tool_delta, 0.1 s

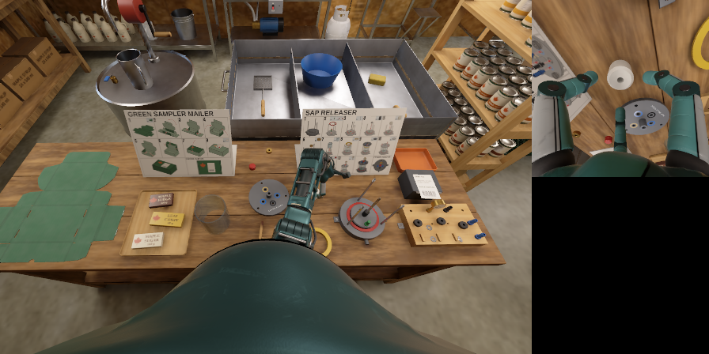R 199 770 454, 0 100 -1, -77 -1 -64, 75, tips 0 -46 153, 40 23 152, -39 23 152. Base. Head 1 57. Camera 862, 0 84 54, 100 0 0

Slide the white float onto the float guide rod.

R499499505501500500499t500500500i500500500m499500500 B500500500
